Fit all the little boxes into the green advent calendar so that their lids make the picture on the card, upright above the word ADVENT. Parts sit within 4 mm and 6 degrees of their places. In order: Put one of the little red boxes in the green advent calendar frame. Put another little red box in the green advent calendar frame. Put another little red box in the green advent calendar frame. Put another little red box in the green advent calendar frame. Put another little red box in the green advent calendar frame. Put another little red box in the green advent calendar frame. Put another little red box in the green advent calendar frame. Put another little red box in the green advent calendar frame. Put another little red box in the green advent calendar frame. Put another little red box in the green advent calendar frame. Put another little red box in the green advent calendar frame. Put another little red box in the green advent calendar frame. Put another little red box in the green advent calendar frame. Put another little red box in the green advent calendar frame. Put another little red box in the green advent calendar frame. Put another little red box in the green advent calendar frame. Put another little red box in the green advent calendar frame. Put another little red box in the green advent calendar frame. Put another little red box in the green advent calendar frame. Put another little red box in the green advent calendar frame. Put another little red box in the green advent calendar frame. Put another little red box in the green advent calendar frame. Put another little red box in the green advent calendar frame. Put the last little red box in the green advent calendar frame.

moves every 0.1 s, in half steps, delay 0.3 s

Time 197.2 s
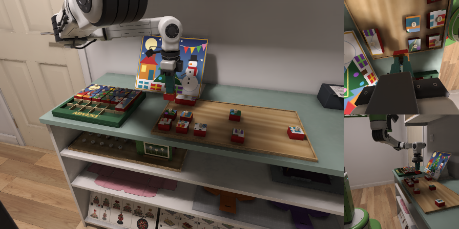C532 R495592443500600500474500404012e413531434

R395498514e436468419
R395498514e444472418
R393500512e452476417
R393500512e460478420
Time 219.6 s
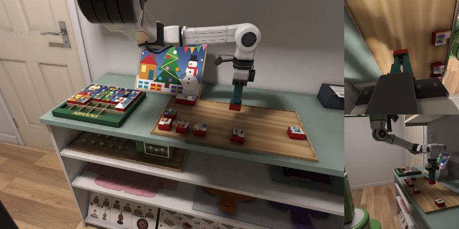C532 R559594429500600500469500405012e480540451

R393498514e390500490
R391500516e387496483
R391500516500498502500
R389498516
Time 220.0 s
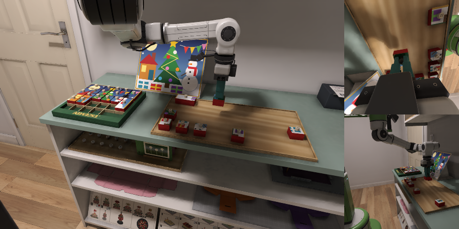C532 R541592432501600500470500405012e464539452

R389500514
R391500514
R391500516
R389500516e392472435
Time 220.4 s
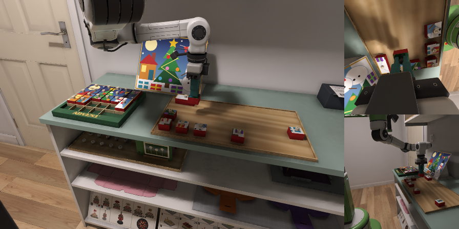C532 R518591435500600500470500404012e439538447

R389498516e397468428
R389498514e404468421
R391500514e414468416
R391500516500498500500
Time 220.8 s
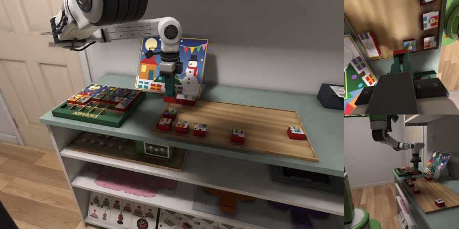C532 R494592439500600500470500404012e414534435

R391498516
R389500514
R389500516
R391500516
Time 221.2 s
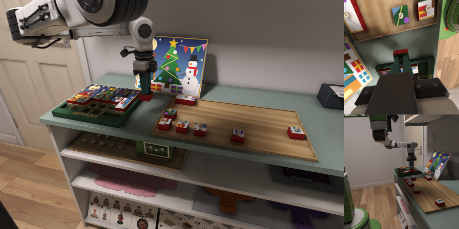C532 R471592442501600500471500404012e395527416

R391498516500498502500
R389500516
R393504516
R399508513e486480450
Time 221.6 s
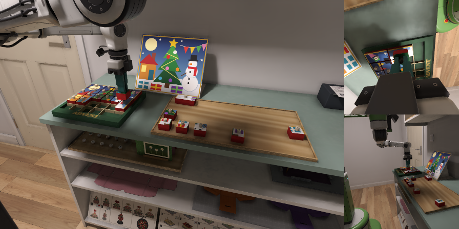C532 R447592445500600500471500404012e384521397

R410508512e489484458
R430508509
R451510506
R469508504
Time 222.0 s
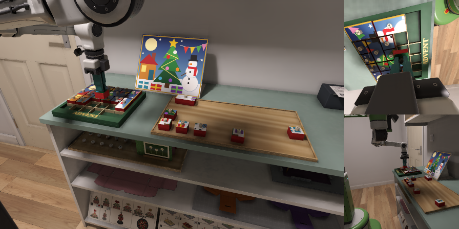C532 R425593449500600500472499404012e379517383

R484506502
R494504501
hold
hold
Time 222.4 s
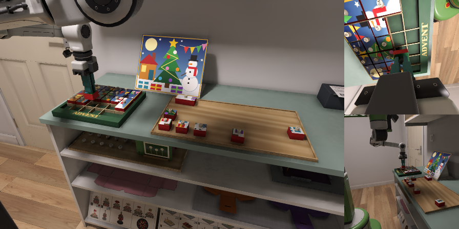C532 R415595450500600500472500404012e378517379

hold
R502510500500498500500
R502520500
R500526500
R498524502
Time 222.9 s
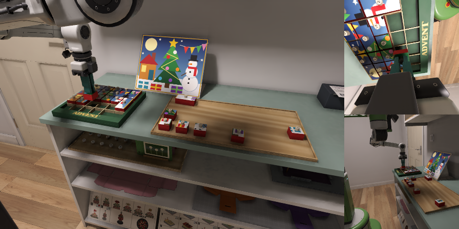C532 R415595450500600500472500404012e378517379

R500524500
R502522500
R500520500
R500516500
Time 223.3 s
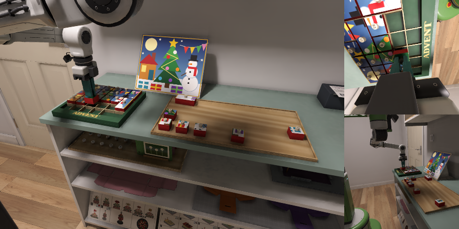C532 R414600450500600500473500404012e379520379

R500512500
R500508500
R500504500
hold
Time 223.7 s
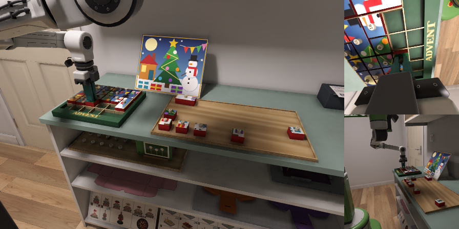C532 R415604450500600500473500404012e380523379

hold
R500500500500500500510
R500500500500500500507
hold
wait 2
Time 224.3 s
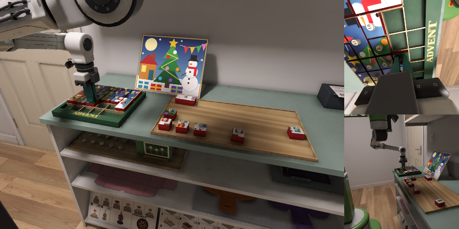C532 R415606450500600500473500404012e380524379

hold
R500498498500500500511
R500486498
R504472499
R517466496
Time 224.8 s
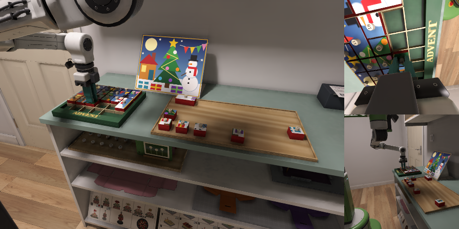C532 R415606450500600500473500404019e380524379

R531466492
R554474487e500486516
R575484484e501492524
R592494478500502500500
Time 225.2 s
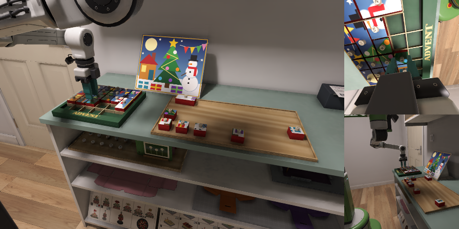C532 R417600450500600500473500404030e379521379

R600498475
R604500475
R604500475
R604498475
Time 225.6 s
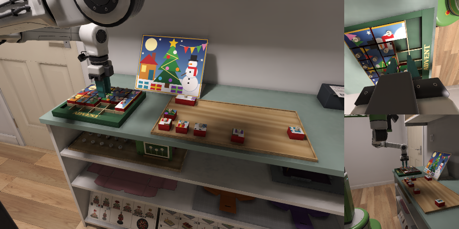C532 R434597446499600500472500404030e380520384

R604498473
R604500473500502498500
R604500475
R604502475
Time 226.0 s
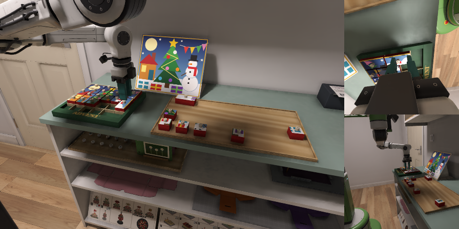C532 R456597440499600500472500404030e385526397

R602504475
R596508476
R585512479500502500500
R567514483
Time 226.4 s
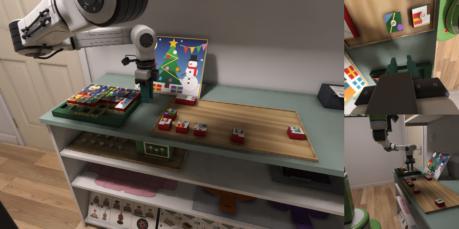C532 R478598435500600500471500404030e396534413

R546512488
R529510494
R517508496
hold
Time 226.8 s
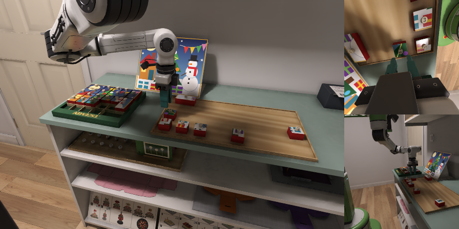C532 R495600431500600500471500404030e411543427

hold
R500500500
hold
hold
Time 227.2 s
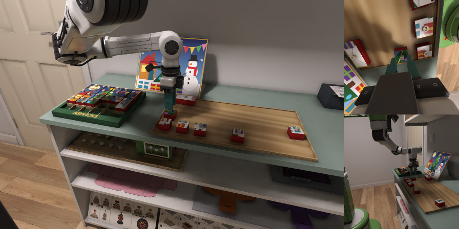C532 R498602430500600500470500404030e415545429

hold
R500514500
R500526500
R500524500
R500514500500500500470
R500508500
hold
